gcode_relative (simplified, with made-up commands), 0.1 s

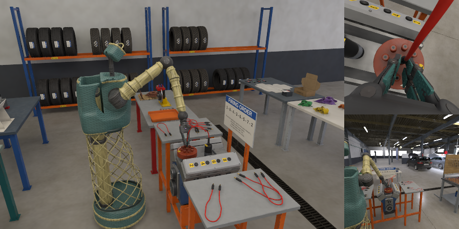R 590 -492 122, -1 -47 -88, -100 1 0, 15. Base. Camera -33 -2282 1128, 25 90 -37, 96 -27 -1

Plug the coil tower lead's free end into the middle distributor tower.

G91 G1 X-0.3 Y0.0 Z-0.5 A0.0 B0.0 C0.0 S0.0
